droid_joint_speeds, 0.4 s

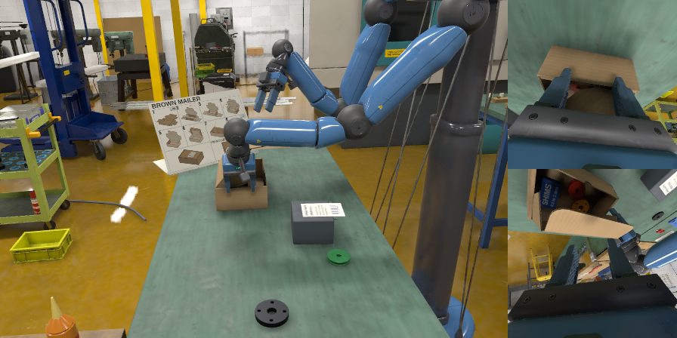R joints 7 12 130 34 -113 -16, 507 -156 286, 43 46 -78, -55 82 18, 47. L joints -10 37 58 22 -93 -86, 623 31 88, -5 -38 -92, 99 -14 0, 66. Torso joints 762. Base. Camera 761 1156 616, -15 -91 -38, -98 18 -4

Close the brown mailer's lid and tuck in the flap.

[-1.13, 0.09, -0.09, -1.74, 0.11, -1.07, 0.41, 0.00, 0.00, 0.00, 0.00, 0.00, 0.00, 0.29, 0.000, 0.000, 0.000, 0.000]
